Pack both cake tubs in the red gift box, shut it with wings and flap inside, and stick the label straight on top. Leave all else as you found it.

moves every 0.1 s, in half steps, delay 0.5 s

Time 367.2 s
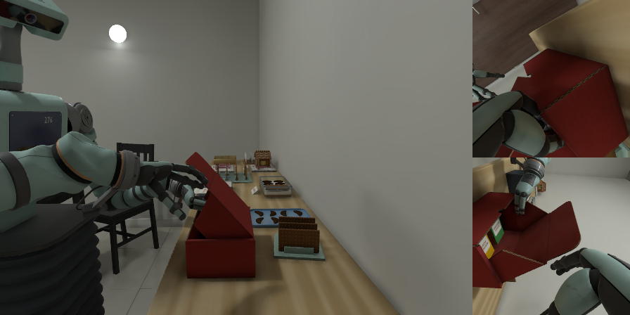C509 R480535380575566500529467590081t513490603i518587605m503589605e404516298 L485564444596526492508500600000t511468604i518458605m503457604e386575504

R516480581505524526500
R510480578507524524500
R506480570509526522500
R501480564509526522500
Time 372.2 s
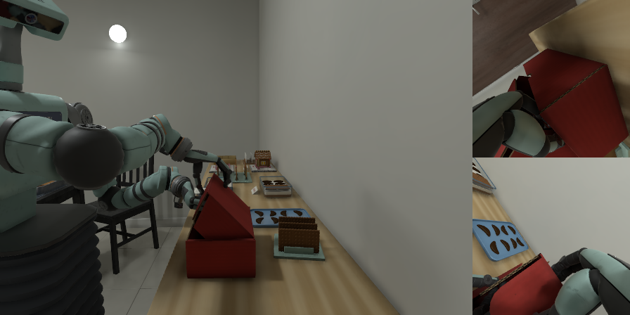C509 R486547433527596500594473521050t514502604i518566605m503564605e446514353 L485564444596525492508500600000t512468604i519458605m502457604e387575504

Lt506489497i498507497m501505498
L498500502498500502500t501498500i500501500m500501500
Lt500501500i500499500m500499500
Lt501502500i500499500m500499500
L500500502i500498499m500498499
Lt502503500i500498499m500498499
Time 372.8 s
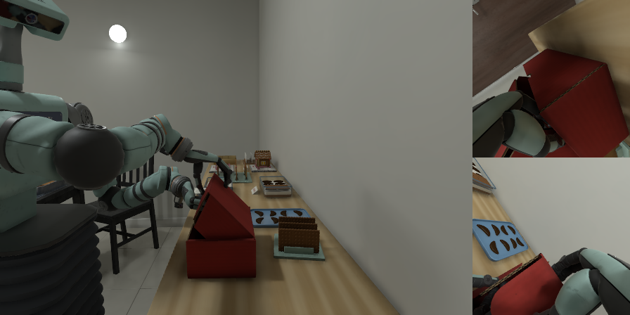C509 R486547433527596500594473521050t513503604i518566605m503564605e446514353 L485564444597525493508499600000t512468604i519457605m502457604e387575504

Lt502509500i501490499m500490499
Ri500497500 Lt503517500i500484500m500487500
Lt504522500i499485501m501483500
Lm502483500
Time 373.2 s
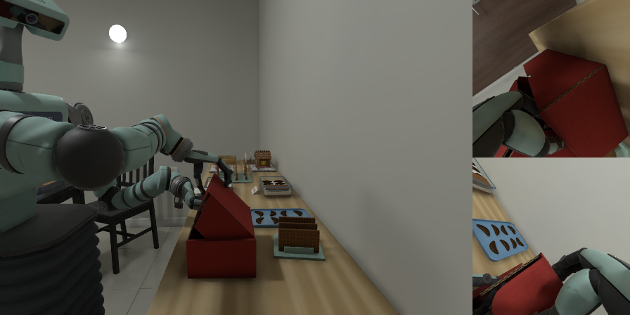C509 R486547433528596500594473521048t513504604i518566605m503564604e446515353 L485564444596525492508500600002t510469604i519455605m502455605e386575504

Rt501507500m500499500 Lt500503500i498496500m501493500
Lt499496501i499499500m501500501
Lt499494501
hold
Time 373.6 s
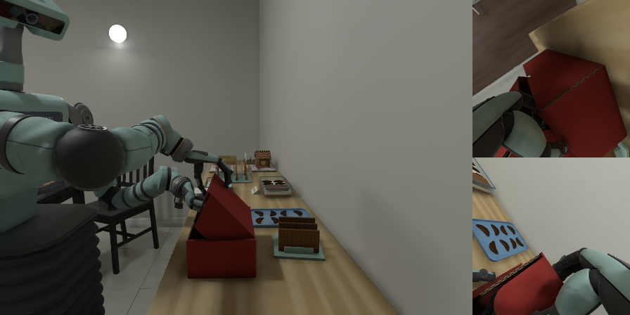C509 R486547433528596500594473521046t513506604i518566605m503564604e446515353 L486564444596525492508500600029t513483604i520441605m502442604e386575504

hold
Lm500501500
L498496500
hold
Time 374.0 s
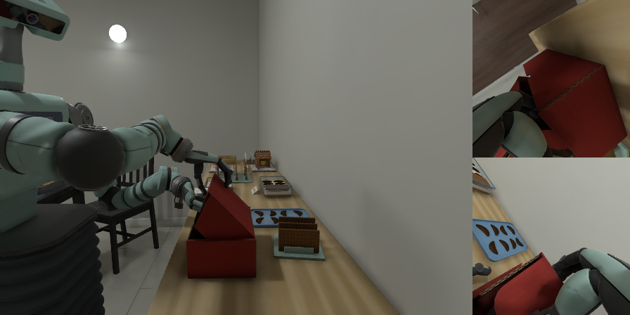C509 R486547433528596500594472521046t513506604i518566605m503564604e446515353 L485564444596525492508500600037t513486604i518438605m504436605e386575504

L494494500
L488492499
L474490501
Rt502507500 L452486504
R500500500 L438482509502500500500
L437478517510504498500e457500520
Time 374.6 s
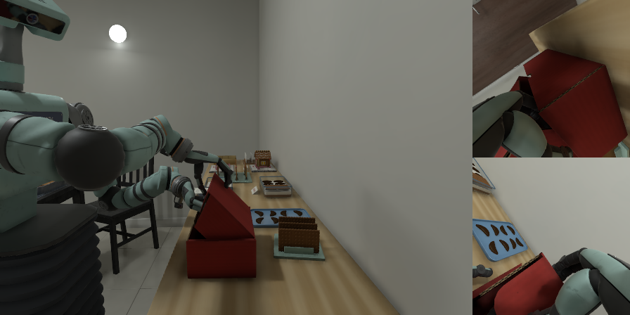C509 R486547433528596500594472521046t513506604i518566605m503564604e446515353 L485564444596525492508500600034t513484605i518438605m504437605e386575504

R500502500500500498500 L445480525518508493500
R496506500500502494500 L460492532525510489500
R492512500499502488500t501508500i500496500m500498500 L474502537531512488500
R488518501499500480500 L480508541531512488500
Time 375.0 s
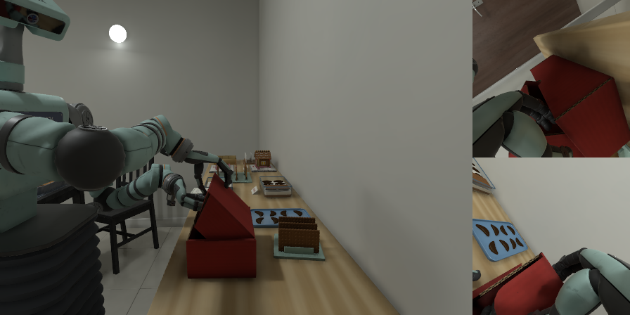C509 R486547433528596500594472521046t513507604i518566605m503564604e446515353 L476561445596526493508499600034t513484605i518438605m504437605e379576505

R484522499501500476500 L482508545531512488500
R482526499501500472500 L484508547531512488500e489462563
R484528501501500472500i500497500 L486510547531512488500e489460559
R486528499499500474500 L486510549531512488500e489454561
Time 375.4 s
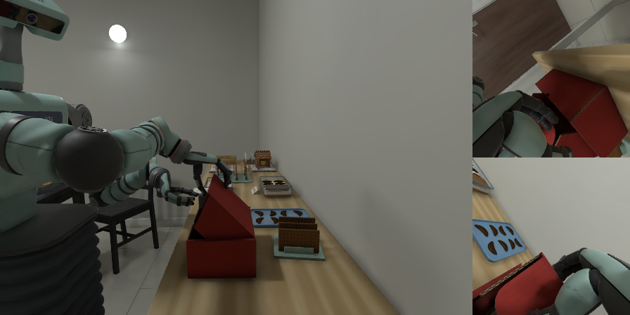C509 R486548433533594500592468520045t514507605i518566605m503563605e446516353 L467560452597520490514481597034t513484605i518438605m504437605e374572517

R490524499499500478500 L489508551533514488500e491448559
R494518500499500482500 L489508551534514490500
R496512500499500488500t500504500i500498500 L489508551532512490500
Rm500499500 L487506551532512490500
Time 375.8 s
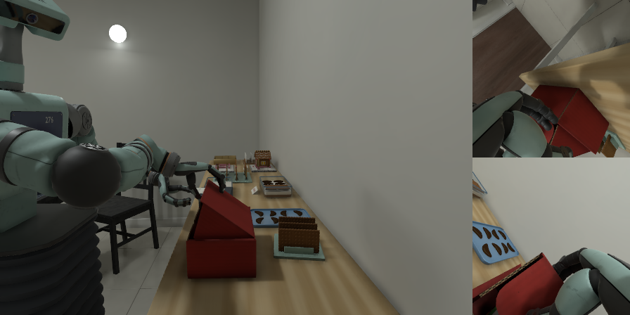C509 R483553433551586500584450520043t514509605i518565605m503563605e444523353 L463562462598514485520457588034t513484605i518438605m504437605e371564531

Rt500503500i500499500 L487504553531512488500
L485504553531512488500
L483504553532514490500e480440533
Ri500498500m500499500 L483502553533514488500e477442527
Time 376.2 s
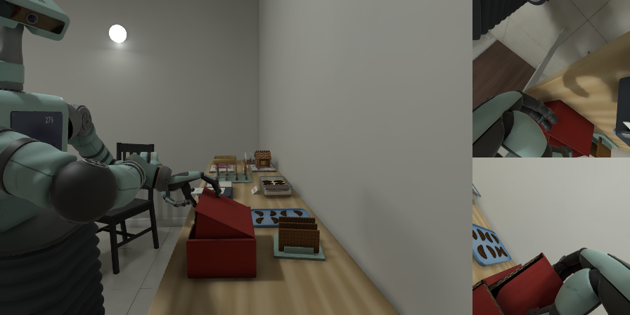C509 R481556433562578500576439520043t514509605i518566605m503563605e443528354 L461564474597510478523435572034t513484605i518438605m504437605e369551544

Ri500497500 L481502551533512488500
Rt500504500 L479502551531510488500
L478500549531510486500
L478500547531510486500
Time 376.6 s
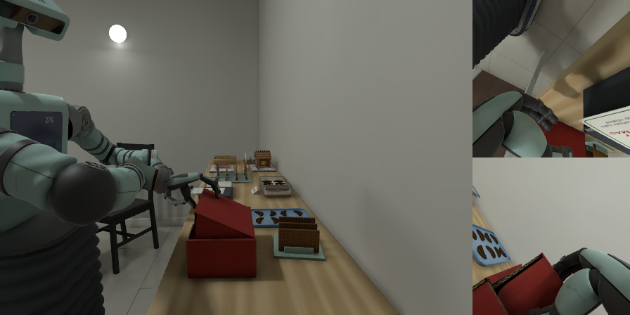C509 R481557433563578500576439520044t514509605i517566605m503563605e442528354 L458565485595508470524418552034t513484605i518438605m504437605e364537553

L480500541531510486500
L490500531531510484500
L501500520529508487500e488510497
L516498505520504491500
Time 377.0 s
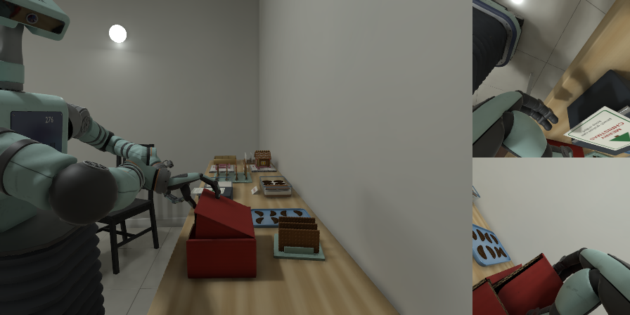C509 R481557434563578500576439520044t514509605i517566605m503563605e442528354 L454566497593507463518406528034t513484605i518438605m504437605e359524558

L520498497510502496500
L512496495
Rt500506499i500495499m500498499 L502496498502500500500
R500500498
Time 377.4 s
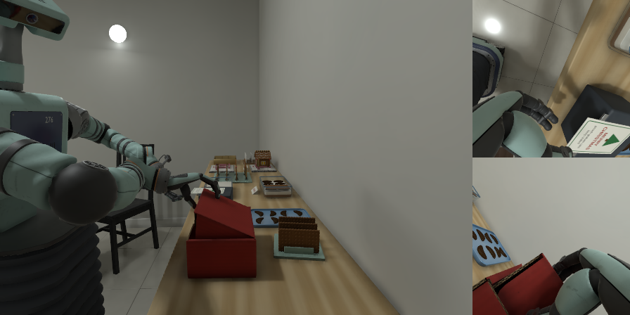C509 R481557434563578500576439520044t514509605i517566605m503564605e442528354 L452567504590506457509401505034t513484605i518438605m504437605e355519558

Ri500497500
Rt499505500
Rt499504500i500498500m501499500
Rt499503500 L500498496
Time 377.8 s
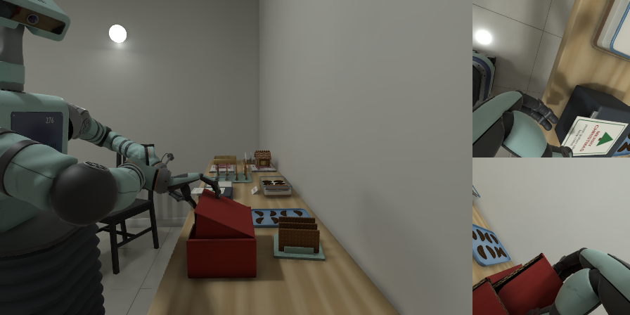C509 R481557434563578500576439520044t514509605i517566605m503563605e443528354 L455567504590506457507400500034t513484605i518438605m504437605e357522558

Ri500498500
Rm500499500 L500498498
hold
Rt499504500i500497500
Rt499503500 L500496498t500498500i500502500m500502500
R498498498500500508500t500501500i500499500m500499500 L512496493t500495500i500505500m500505500
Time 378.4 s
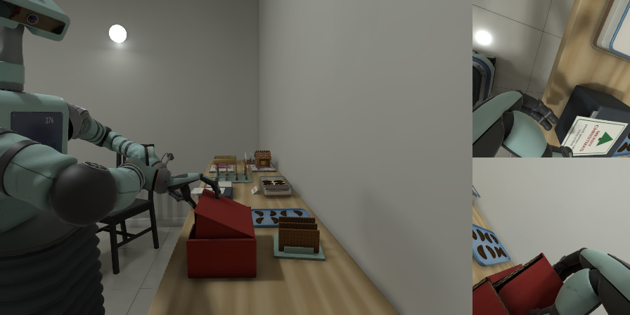C509 R481557434563578500576439520044t513509604i517566605m504564605e443528354 L455567504590506457507400500034t513484605i518438605m504437605e357522558

R496500496501500518500t500499500i500501500m500501500e504490498 L525496489t500495500
R494500496499500524500i500501500m500501500 L529496489t500495500i500505500m500505500
R492498496499500528500t500499500i500502500m500501500 L528496491t500495500i500505500m500505500
R492498496499500528500t500499500i500502500m500501500 L516496495t500495500i500505500m500505500
R490498497499500526500t500497500i500504500m500504500 Lt500495500i500505500m500505500
R488500497499500522500t499492500i500510500m500513500e504486500 Lt500495500i500505500m500505500
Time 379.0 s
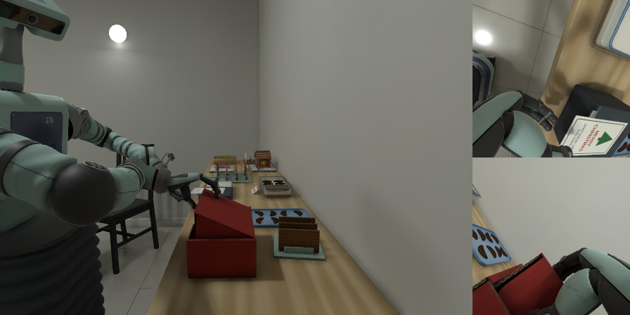C509 R481557434559581500579442520046t514507604i517567605m503565605e443528354 L457567503590506457507400500029t513482605i518441605m504440605e360524558

R488502497499500520500t499491500i500514499m501516499 Lt500495500i500505500m500505500
R490508497501500514500t499494500i501512499m501515499 Lt500495500i500505500m500505500
R490516497500500506500i501508499m500505500 Lt500494500i500506500m500505500
R490520497i501503500m500499501 Lt500494500i500506500m500505500
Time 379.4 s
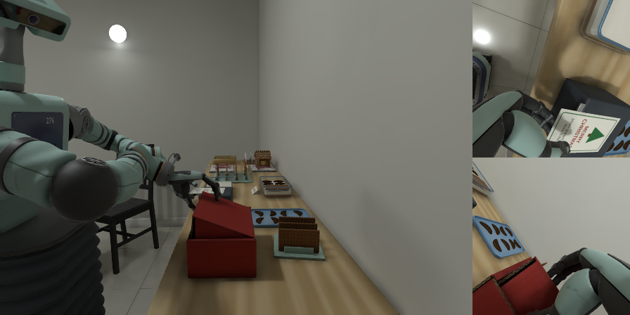C509 R479557433542591500589459520052t514505604i517570605m503568605e443526353 L462567502590506457507400500017t513476605i518446605m504446605e364526558

R490522499i501499501m500495501 Lt500494500i500505500m500505500
R492522498i500497501 Lt500495498i499504498m500502499
R494520498500500498500i500496501m500493501 Lt501488495i499508496m500503498
R496516498i500495500m500493500 Lt502481491i499512494m500506496
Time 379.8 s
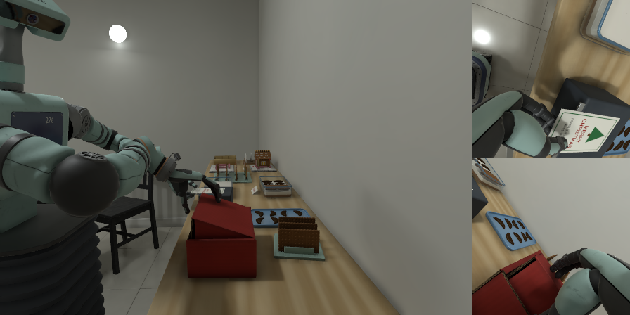C509 R476559433530595500593470520077t513497604i517586604m504586604e443525353 L462567502590506457507400500006t513470605i518452606m504452605e364525558

R496510498i500495500m500493500 Lt502480491i499513494
Ri500496500 L498496498
Rm500494500
hold
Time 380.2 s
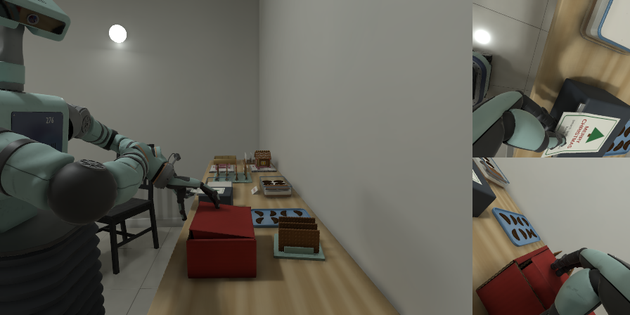C509 R475564433530595500593470520077t512497604i518587605m504586605e442528353 L462567502590506457507400500000t513466605i518456606m504456605e364526558

hold
R498474498500498502500t500502500i500495501m500494501 L498474502
R502450494498492500500t500507500i500490501m500491501e509466490 L498448502e504462510
R519448475492482500500t500512500i500487500m500489500 L498430498e507448512
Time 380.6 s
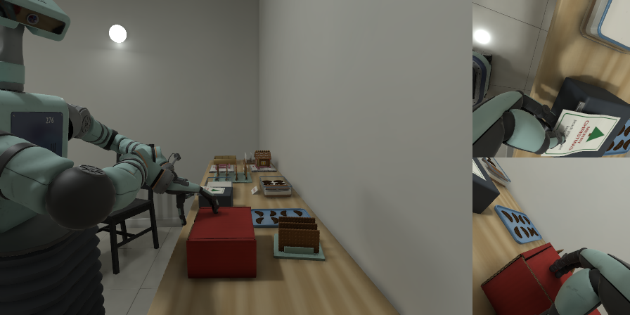C509 R475566433531595500593469520073t513497604i518582605m504582605e442529353 L462567501590506457507400500000t514465604i523458605m503457605e364526558

R534456454488472501500t500512500i500489500m500488500 L503428490
R547466442488466501500t500511500i500491500m500495500 L526454459500498500500i494511494m501507496
R555476437486464503500t500504500i500495500m500495500 L550484425
R553482443486464505500t500503500 L555500405e602604463
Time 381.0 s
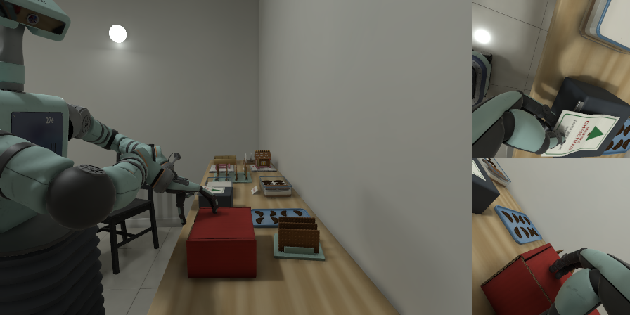C509 R475562433531595500593470522068t513498605i518579605m504577605e443526352 L462563502590506457507400500000t514465604i522459605m503456605e365521559

R544486454486464505500t500503500 L545504400500498500500t505481491e601602447
R534486464488464503500t500504499i500496499 L531500394i499511495e599586435
R529486471488464501500t500501500i500499500 L521494391e594570427
R523486473488464499500t500501500 L510490389500498500500e590560419
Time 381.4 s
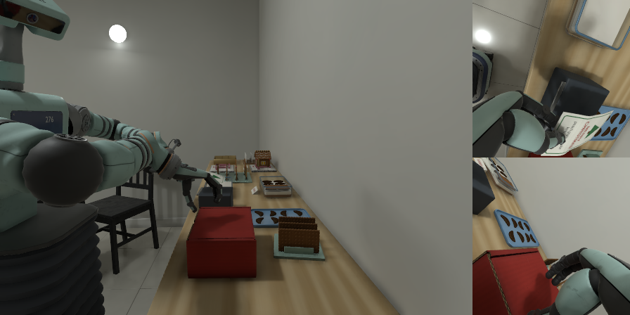C509 R483554423530595498586473544042t513511605i518565606m504567605e441513337 L466552496590507458507400500000t512465604i520458605m504456605e376522558

R519490477490464499500i500502500 L506486390e586550412
R517490481490464499500i500501500 L504484390500498500500e581540406
R517492481490464497500 L505484392e575530400
R513494483490464495500 L505484392500498500500e567522397
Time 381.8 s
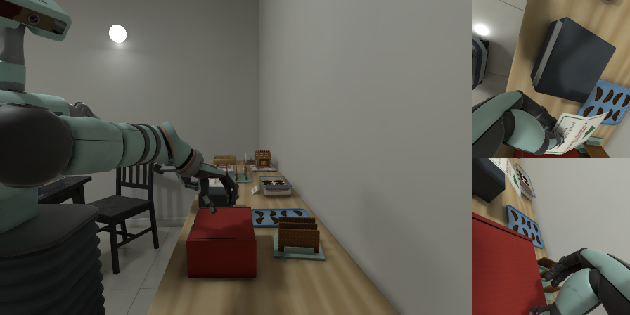C509 R492552413528596496571482568036t513515604i518562605m504564605e439505328 L475553474591507459507400500000t512465604i518458605m505456605e397541544

R511494483490462495500 L507484392e559514393
R509496480490462495500 L513490395500498500500e549506397
R509500478492464492500 L515502405i497513494e538502410
R509502478492468494500 L511518439
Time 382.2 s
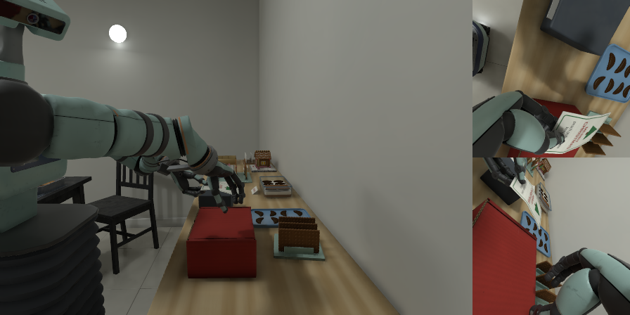C509 R497550408530595497550487586037t513515604i518563605m504564605e437499326 L477551449592507461507400500000t513464604i519458605m505456605e414551523

R509502480492476496500 L507528476500500502500
R503500490496486498500 L502520498
hold
L498498504
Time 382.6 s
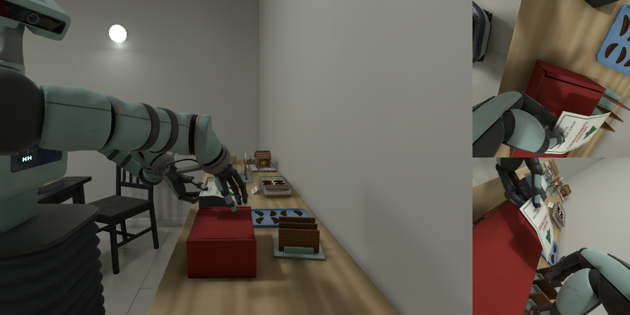C509 R500550404535594499524492597037t513515604i518564605m504564605e436499325 L479549426592507462507400500000t513464604i519458605m505456605e425553500

hold
hold
hold
L498498504t505481491i498512494
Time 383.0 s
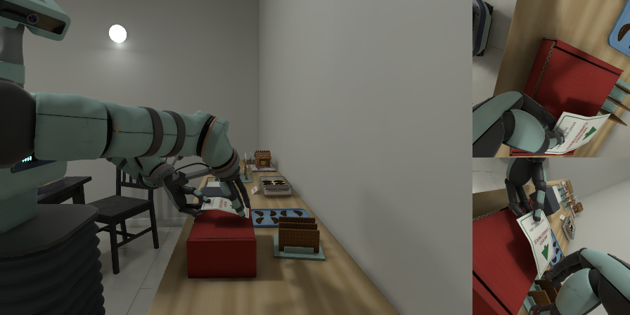C509 R502551400537593501509495599037t513515604i518564605m504564605e436501324 L481554420592508463508400500000t513465604i519458605m505456605e425553498

hold
hold
L498496502
Lt507481492i501511495
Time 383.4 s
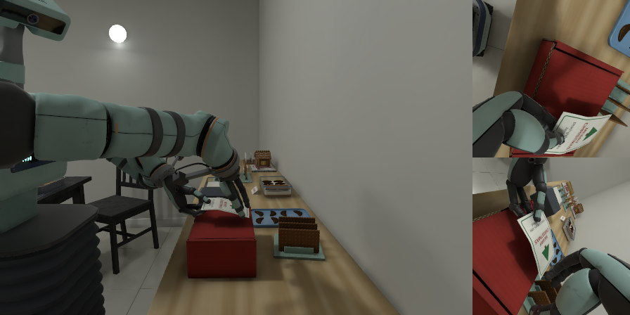C509 R502551400537593501509495599037t513515604i518564605m504564605e436501324 L481554420592508462508400500000t513465604i519458605m505456605e425553498

hold
R497498512 L496498500500498506500
R496500530498500498500 L496498500499494518500
R495502552 L496502502499492526500
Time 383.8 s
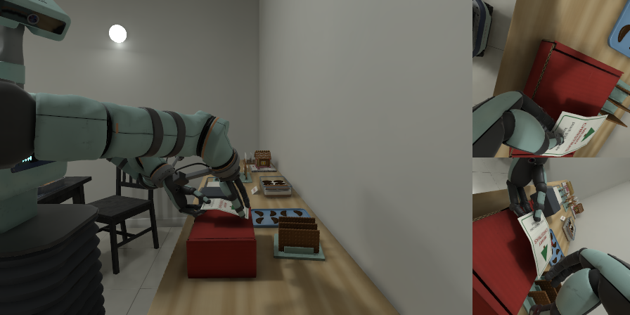C509 R502551400537593501509496599037t513515604i518564605m504564605e436501324 L481554420592508462508400500000t512465604i515457605m505456604e425553499

R492504575 L496506500499492526500
R490516577498500500500 L498508502499494520500
R489532561 L498512502499498510500
R492536536 L496512502
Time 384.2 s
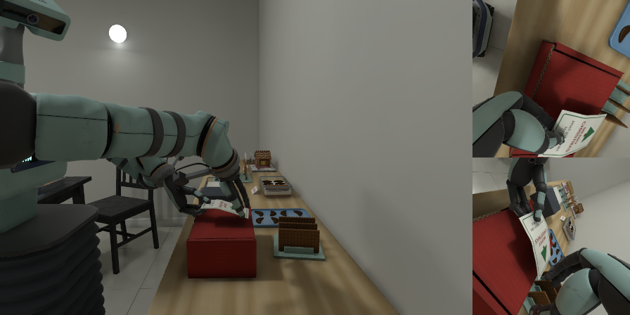C509 R502551402537593501509496599037t513515604i518564605m504564605e437501326 L481554420592511463512401500000t513464604i516457605m505456604e425553497

R493534514 L496506500
R496526502
R498520498
R496514500 L498496500t505482492i501513495
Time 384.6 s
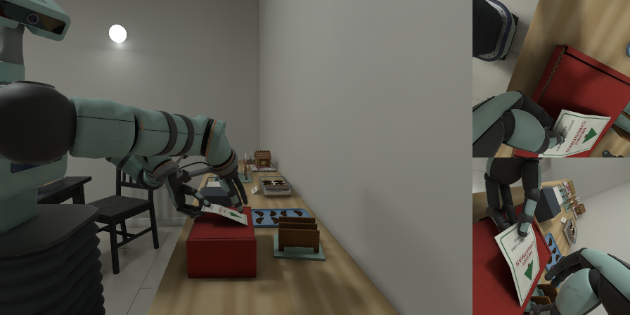C509 R501554417537593499509497600037t513515604i518564605m504564605e443503336 L481557421591527468528404501000t513464604i516457605m505456604e426553494

hold
hold
hold
Rt502500500
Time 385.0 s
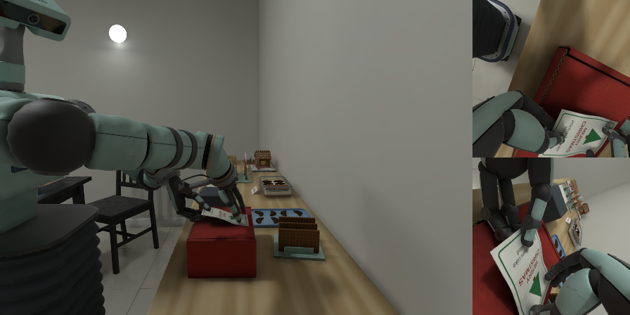C509 R501562420538593499509497600037t513515604i518563605m504564605e443507338 L480558421591527468529404501000t513464604i516457605m505456604e426553494

Lt501490496i496507497m500503499
R500510500 L500496502t500499500i499500500m500501500
Ri502501501 L500494502t500501500i500499500m500499500
R500510498 L500492502t501501500i501498500m500498500
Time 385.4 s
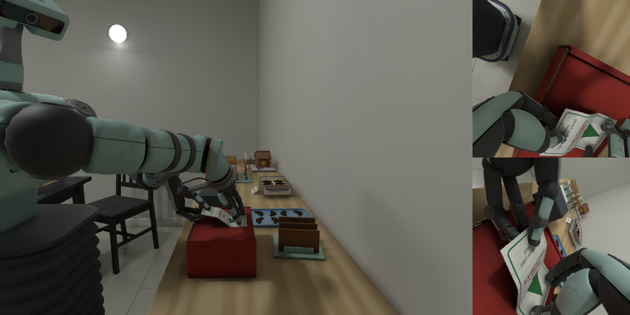C509 R500562420538593500509497600036t512515604i517563605m504564605e443507338 L480558420591527468529404501000t515465604i522458606m505457604e426553494

Rt503501501 L500492502t501502500i502497500m500497500
L500490502t500502500i501496500m500497500
Lt499508499i500489499m500492500
Rt503500500 L498494502t498507500i498488500
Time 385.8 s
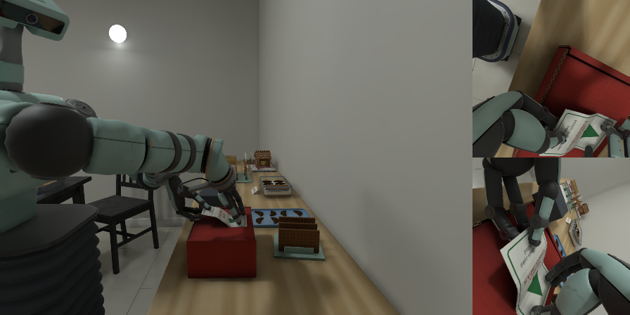C509 R500562420538593500509496600037t512514604i517563605m504564605e443507338 L480558421591527468529404501000t515466605i521457606m505456605e426553494

Li496490499m499495501
Li496494499m499498501
Lt499501500i497501500
Ri502502500 L500498500i499503501m499499500
